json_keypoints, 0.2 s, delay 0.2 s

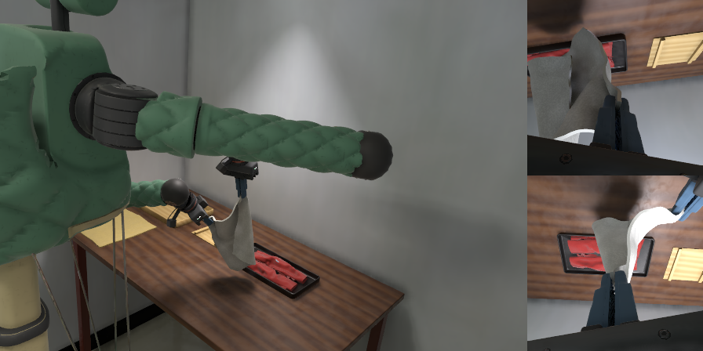R 581 -134 357, 18 -1 -98, -27 96 -7, 3. L 528 -34 232, 71 0 -70, 25 93 25, 3. Base. Camera -443 -1088 957, 71 60 -35, 67 -74 9
{"right": {"points": [559.1, -132.5, 475.2, 584.4, -145.1, 358.0, 578.2, -123.2, 356.6]}, "left": {"points": [442.1, -33.7, 316.0, 530.5, -23.6, 234.7, 524.8, -44.8, 229.0]}, "base": [0.0, 0.0, 0.000]}

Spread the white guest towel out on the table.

{"right": {"points": [557.0, -146.4, 465.7, 588.7, -156.4, 350.0, 578.9, -139.1, 347.6]}, "left": {"points": [460.8, -14.1, 339.8, 542.4, -6.3, 251.5, 533.5, -24.5, 244.3]}}
